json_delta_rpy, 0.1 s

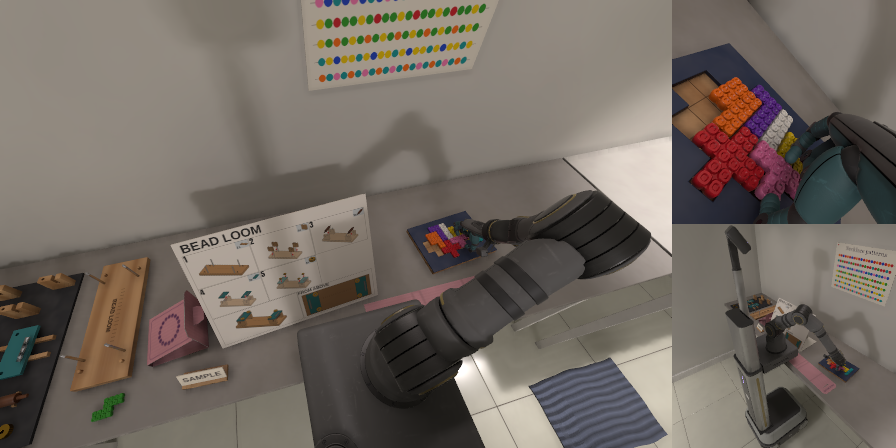R 334 -340 24, -1 2 -100, 100 8 -1, 22, tips 13 15 91, 14 61 92, 5 38 52. Base. Camera 9 140 723, 56 -14 -81, -25 -97 0

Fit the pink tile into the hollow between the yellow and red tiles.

{"arm": {"position": {"x": -0.3, "y": -0.3, "z": 0.0}, "grip": 0.29, "thumb": {"thumb_x": 0.0, "thumb_y": -2.0, "thumb_z": 0.4}, "index": {"index_x": 0.0, "index_y": 1.5, "index_z": 0.5}}}
